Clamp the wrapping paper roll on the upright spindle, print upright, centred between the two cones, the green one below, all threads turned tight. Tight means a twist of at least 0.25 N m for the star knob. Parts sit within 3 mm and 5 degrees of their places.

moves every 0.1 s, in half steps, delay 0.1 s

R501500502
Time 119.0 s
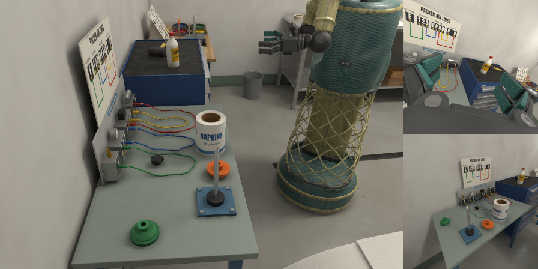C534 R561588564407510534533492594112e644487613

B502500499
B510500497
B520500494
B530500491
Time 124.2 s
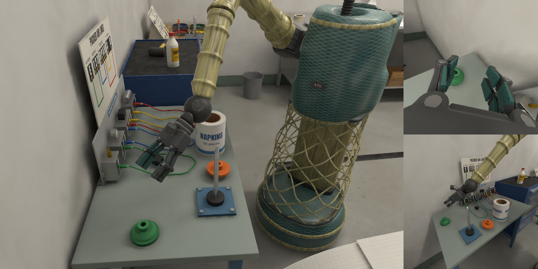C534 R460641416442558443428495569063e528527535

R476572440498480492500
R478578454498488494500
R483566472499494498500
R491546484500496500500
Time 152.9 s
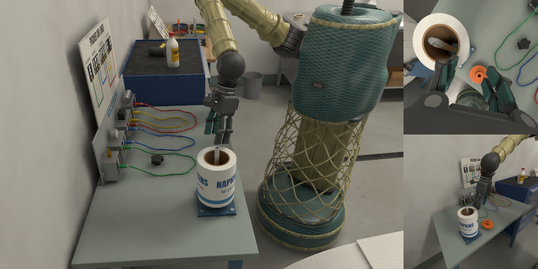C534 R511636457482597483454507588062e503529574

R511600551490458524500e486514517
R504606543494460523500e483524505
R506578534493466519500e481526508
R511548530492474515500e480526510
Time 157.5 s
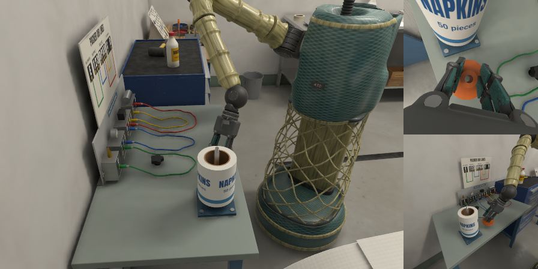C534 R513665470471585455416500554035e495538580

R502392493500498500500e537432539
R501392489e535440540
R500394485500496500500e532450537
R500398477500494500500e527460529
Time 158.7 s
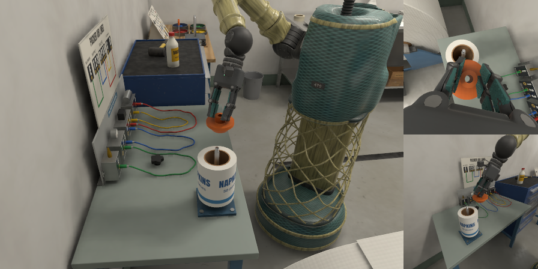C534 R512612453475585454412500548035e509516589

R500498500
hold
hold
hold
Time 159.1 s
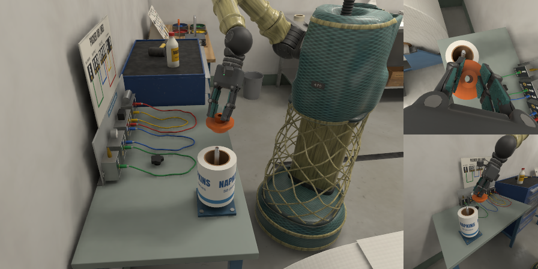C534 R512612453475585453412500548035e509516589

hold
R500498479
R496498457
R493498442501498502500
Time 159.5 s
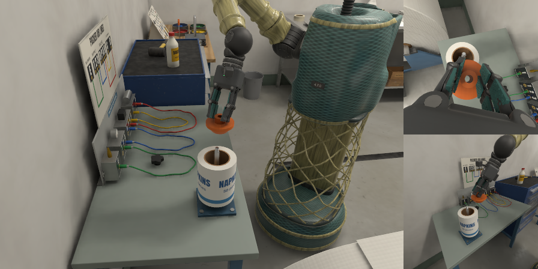C534 R512611450475585453412500548035e509516587

R492498436
R492498438e503518447
R494502443e500520452
R494510460
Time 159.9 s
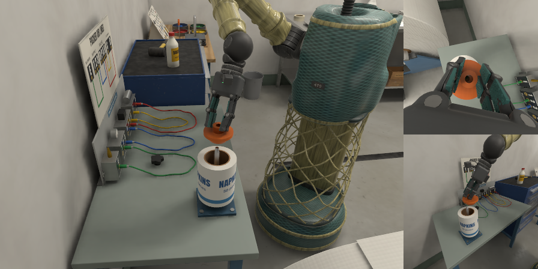C534 R510611438475585454412499547035e511519575

R498518478
R500524492
R499526498
R500528500
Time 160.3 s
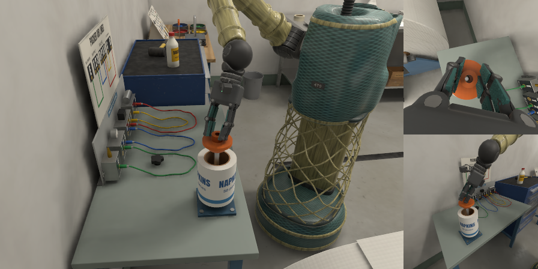C534 R509616431475585453412500547035e511521569

R502528499
R502534501
R502540501e492514488
R500538500
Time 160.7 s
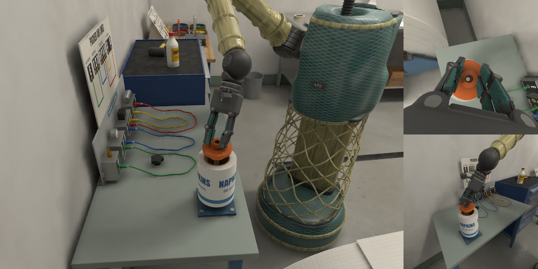C534 R509624431474585453412499547035e511522566

R500530500
R502522499
R502518499
R500512500
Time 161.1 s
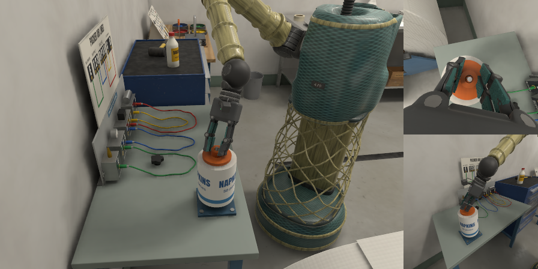C534 R509630431475585453412500547035e510525564

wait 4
R500500500
hold
hold
hold
R500498500
hold
hold
hold
R500500500500500500525
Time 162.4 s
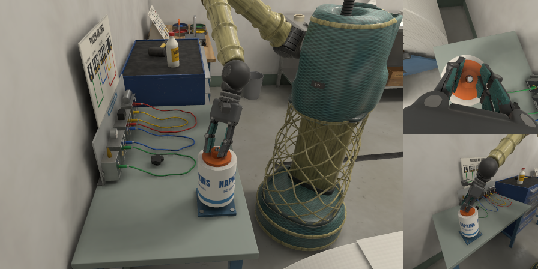C534 R509630431475585453412500547035e510525564

hold
hold
hold
R502494499
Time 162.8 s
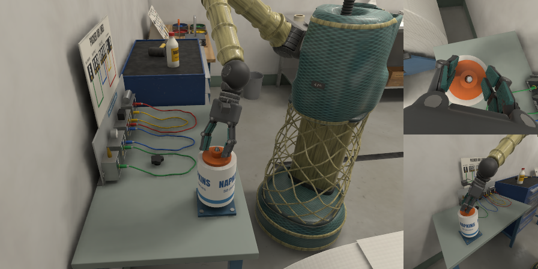C534 R509630431475585453412500547061e510525564

R502474501
R502452506500502500500
R492430517501504498500e499482538
R479430529503508497514e491486548
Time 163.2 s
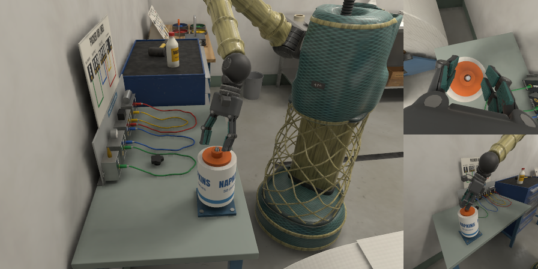C534 R509623432474585454412500548061e511523566

R456470548505514494500
R438514560508518491500
R431536564509520489500
R432538566507520490500e467524543
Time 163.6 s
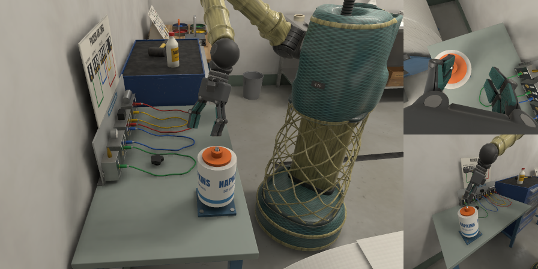C534 R499619443474588460418502557075e507522576

R432538568507520490500e467526543
R432538568508520491500e472524540
R433538563508520491500
R433538563510520491500
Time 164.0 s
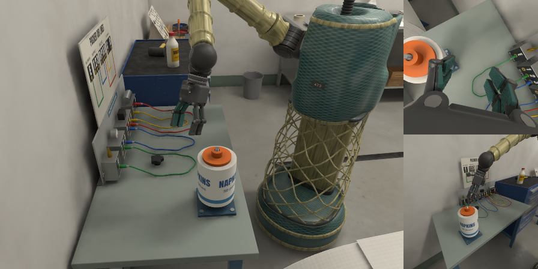C534 R484628458476592469428505569075e501527586

R432538566510520491500
R432538566507520490500e475530536
R434542565507520490500e473534535
R437548562509520489500e476534524
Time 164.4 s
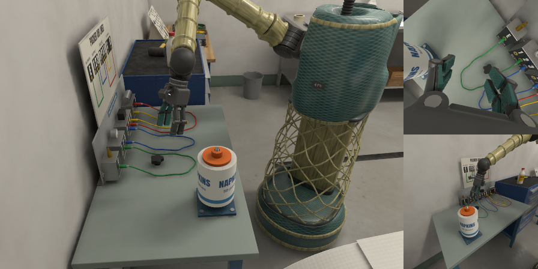C534 R468636473480595478440506580075e495532594

R443558554511518488500e478538509
R451572546513514488500e476544497
R460582535514510485500e476550482
R472590525514508485500e475556472
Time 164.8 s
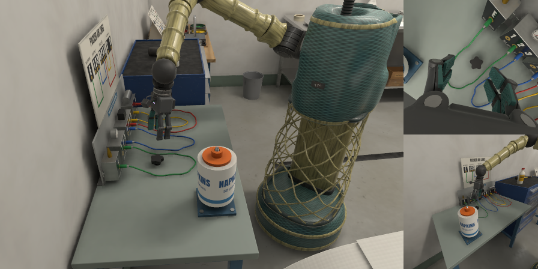C534 R458648483486598487449504586075e490541597

R483590513513506486500
R491580505511504486500
R498560501510500491500
R502540499505500494500
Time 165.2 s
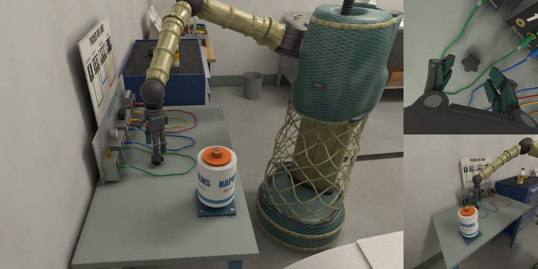C534 R453668487497600497454501589075e485553590

R502518499501500498500
hold
R500498500
hold
hold
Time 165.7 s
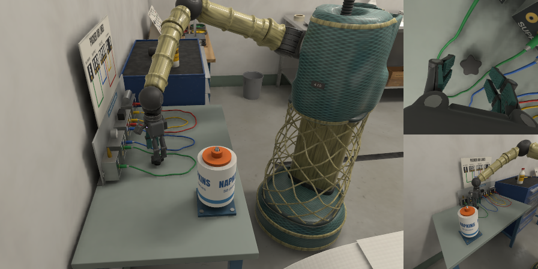C534 R453673487500600500454500589075e484557587

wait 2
R501514498
R501528496500498500500
R501532496
R499528498
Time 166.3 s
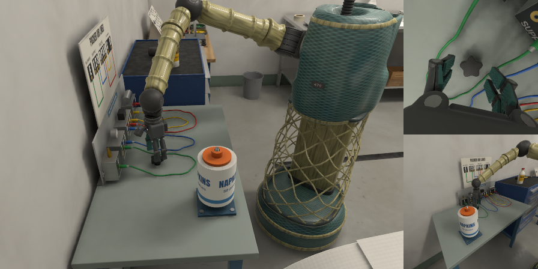C534 R453677487500600500453500588074e484558586

R501526502
R502524501
R502516499
hold
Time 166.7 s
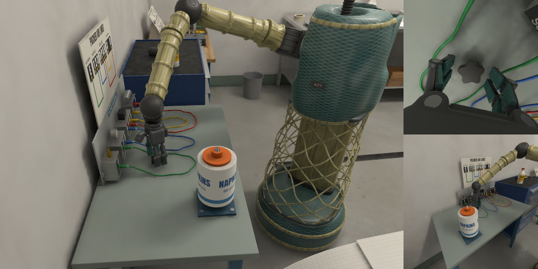C534 R453683487500600500453500588075e483561584

R502498499
R502498499500500500460e497506505
R502498499500500500460
R500500500500500500460
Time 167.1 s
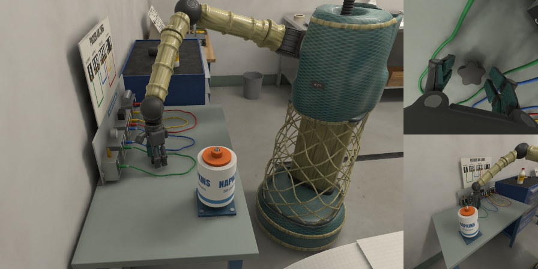C534 R453683487500600500453500588073e483562584

R500498500500500500460
R502498499500500500490
R502498499500500500490
R500498500500500500490
hold
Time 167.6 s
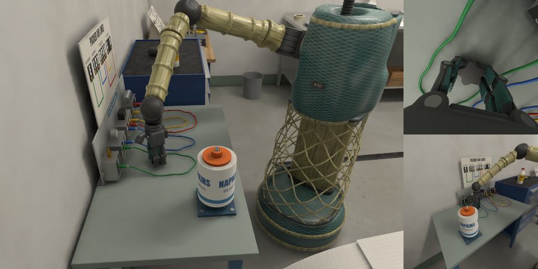C534 R453683487500600500453500588050e483562584

hold
R502500499
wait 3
R502472499
R502444499
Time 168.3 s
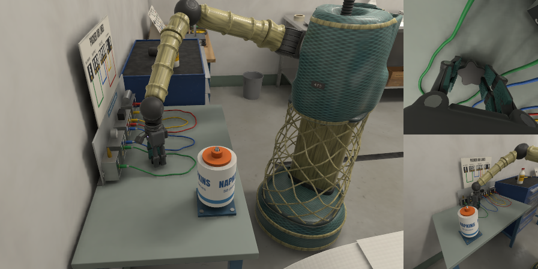C534 R453683487500600500453500588050e483562584

R507420496
R512406492500498500500
R519402486502494499500e515458514
R527404479502492499500e515462508
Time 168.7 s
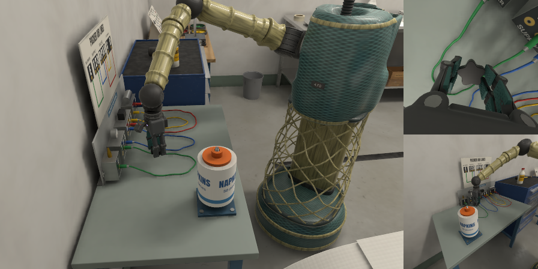C534 R453670486500600499453501588050e485554588

R536410473502490499500e518460499
R544412466500488500500e521460492
R551420460500486500500e520464484
R557426454500484500500e522466477
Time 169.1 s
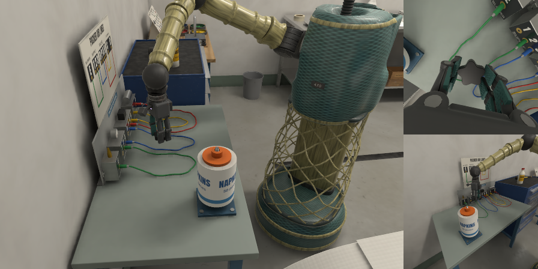C534 R461648480500600500446500584050e489545588

R559434453500484500500e521470473
R561434451500482500500e523472470
R563436450500484500500e524472468
R566440449500484500500e525474464
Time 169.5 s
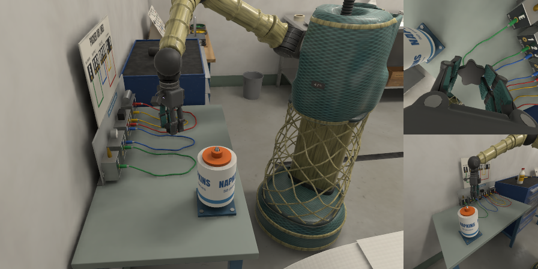C534 R474632470500600500435500576050e494538583

R570450446500486500500e526478459
R573460443500488500500
R578474439500492500500
R579484437500494500500
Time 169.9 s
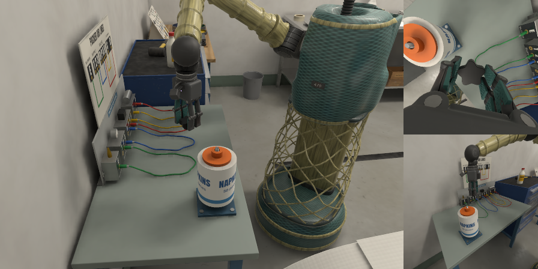C534 R489621458499600500428500569050e500532574

R578496439
R573502443e523502445
R556504456499500498500e517506458
R537504470
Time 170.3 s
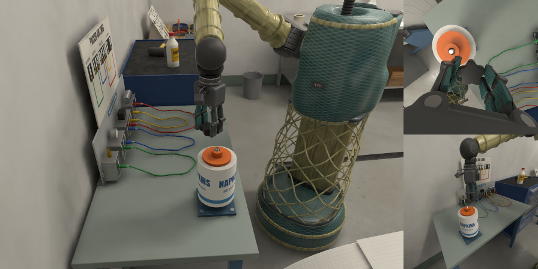C534 R506619445499600500426499567050e507530561

R520502484
R508500493
hold
hold
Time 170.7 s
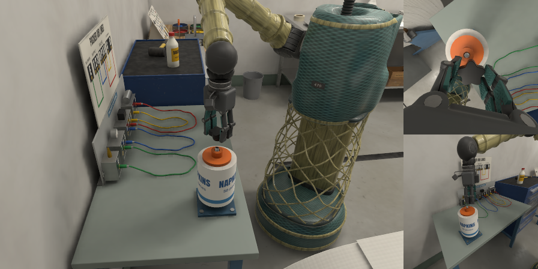C534 R511620440500600500426500567050e510530556

hold
hold
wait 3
R501500481
R499500463
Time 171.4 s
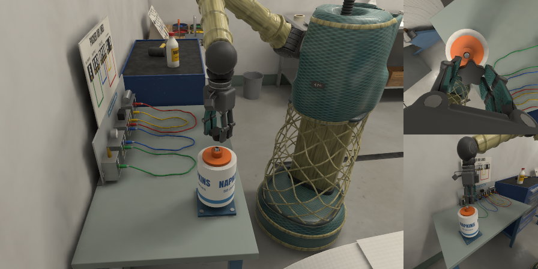C534 R511620440500600500426500567050e509530556

R500508465
R500516477
R500514492
R499510498
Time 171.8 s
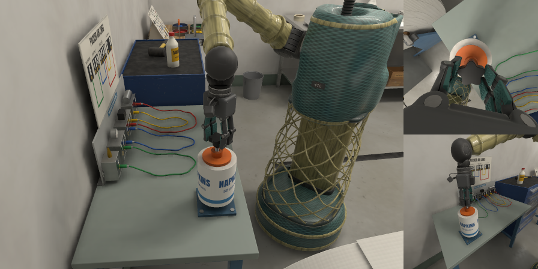C534 R511622434500600501426500567050e511533550

R501510498
R502510499
hold
hold
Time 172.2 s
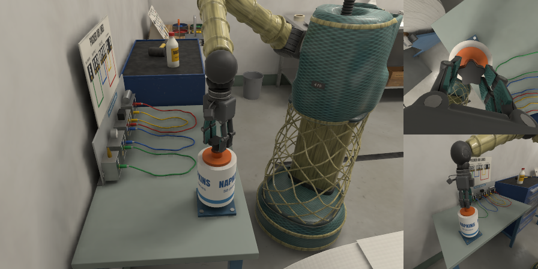C534 R510623433500600500426500567050e511534549

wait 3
R502506501
R502502501
R502498501
R502494501
R502492501
hold
R502498501500500500500
hold
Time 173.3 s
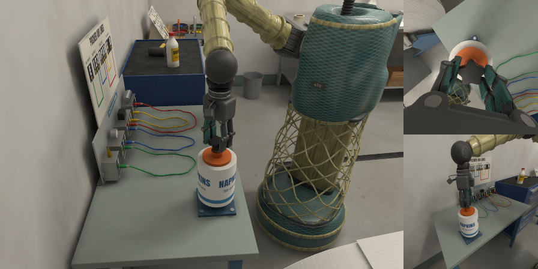C534 R510623433500600500426500567050e511534549

hold
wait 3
R502502501
R502506501499498498500
hold
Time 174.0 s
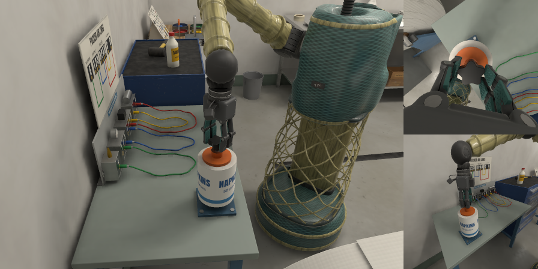C534 R511623433499600500426500567050e511534549

hold
R502506501
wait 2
R502504501
R502502501500506500500
R500502500500530500500
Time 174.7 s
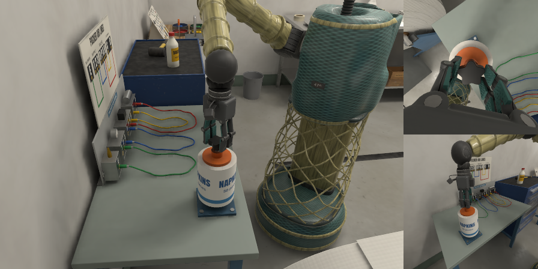C534 R510623433500600500426500567050e511534549

R500502500499558498500
R500502500499582498500
R500502500499596498500
R501502502500602500500e534472488
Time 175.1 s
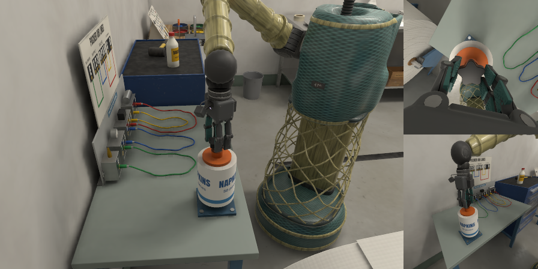C534 R510623433500600500466500594050e515530548

R501500502500602500500
R499500502500602500500
R499500502500604500500
R499500502500604500500
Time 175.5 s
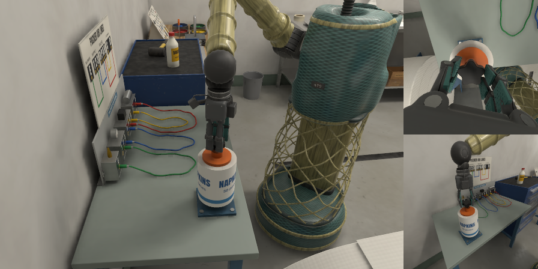C534 R510624433500600500533500595050e524523545

R499500504500602500500
R499500504500602500500
R499500504502602499500e551476477
R500500506502604499500
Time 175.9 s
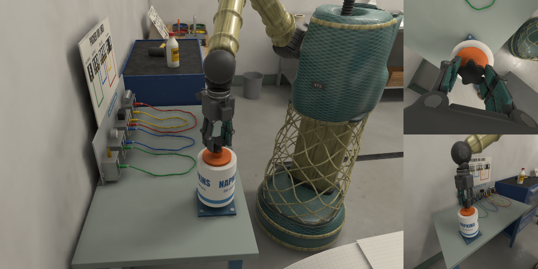C534 R510624433500600499590500544050e535516540

R500500506502604499500
R502500506502602499500
R502500506502604499500
R502500506499604498500
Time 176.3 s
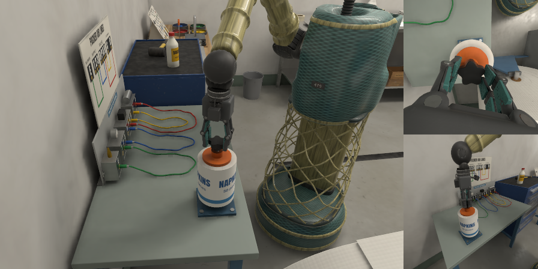C534 R510624433500600499591500459050e548512535

R504500505499604498500
R504500505499602498500
R504500505499602498500
R504498505499602498500e556502471
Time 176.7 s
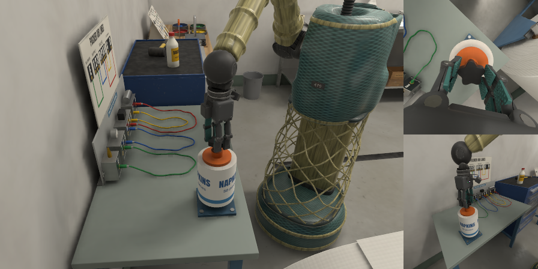C534 R510624434500600500535500406050e562510527

R506496505500602500500
R506496505500598500500e546504478
R506494505500594500500e519500492
R506494505500590500500e505498503
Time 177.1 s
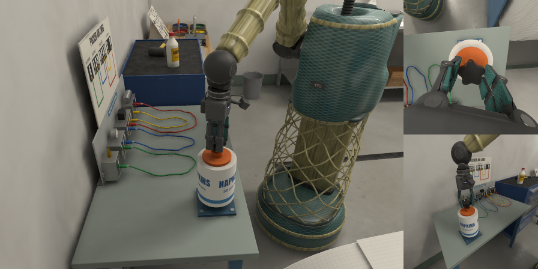C534 R510624434500600500469500405049e573512521

R506492505500590500500e501496504
R505490503500586500500e503496503
R505490503500576500500e496494507
R505488503498558501500e489492512
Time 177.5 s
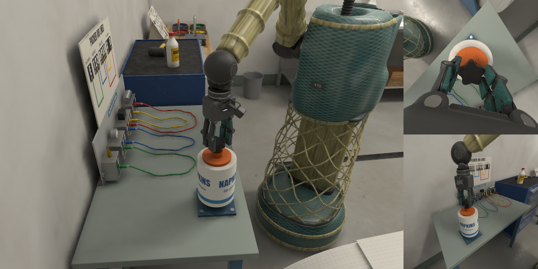C534 R510624433500600500413500451049e573512521

R505488503498530501500e493492510
Re500494506
hold
hold
R505490503500474500517
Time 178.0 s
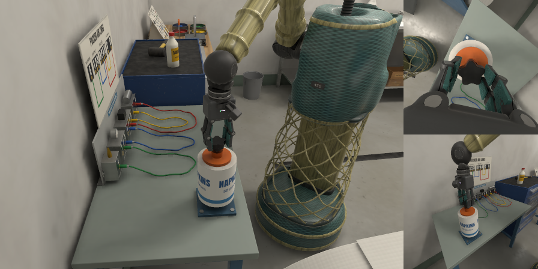C534 R510624433500600500405500469049e572511522

R503492503500446500500
R503494503500420500500
R501500502500404500500
R498506501500400500500
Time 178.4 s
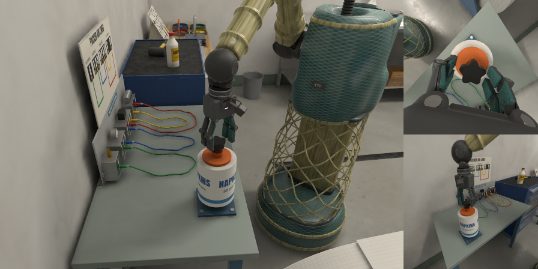C534 R511623434500600500422500437067e566510526

R498504499500398500500e430506533
R498502501500398500500
R498500501500398500500
R500500500500398500500
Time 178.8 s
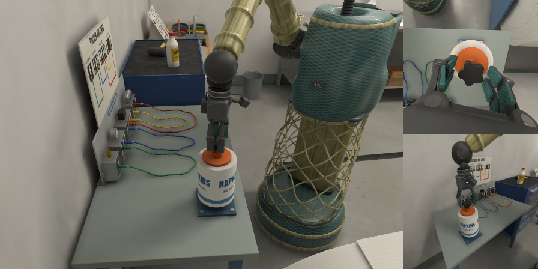C534 R510624434500600500479500402067e552511533

R499500498500398500500e436518529
R500500500500398500500
R500500500500398500500
R502500499501398502500e444528523
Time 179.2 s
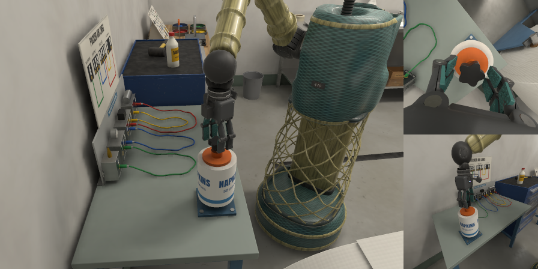C534 R510624434500600500563499422067e538515539

R502500499501398502500
R500500500502400499500
R500500500502400499500
R502502499500398500500e449534519
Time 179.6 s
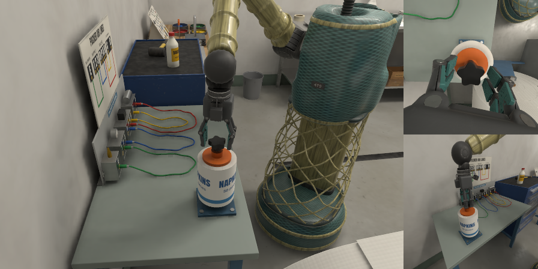C534 R510624434500600500599500489067e527521544

R502500499500398500500
R501500502500398500500
R501500502500398500500e459536516
R502500499500398500500
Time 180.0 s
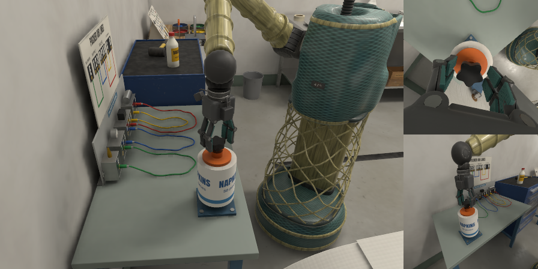C534 R510624434500600500578500563067e517528548

R500500500500400500500
R500500500500398500500e467536510
R501500502500398500500
R500500500500398500500
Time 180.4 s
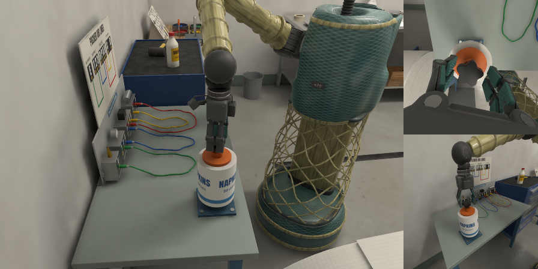C534 R510624434500600500521500598067e509536550

R500500500500398500500e474534505
R502500499500398500500
R500502500500400500500e478534504
R499500498500404500500
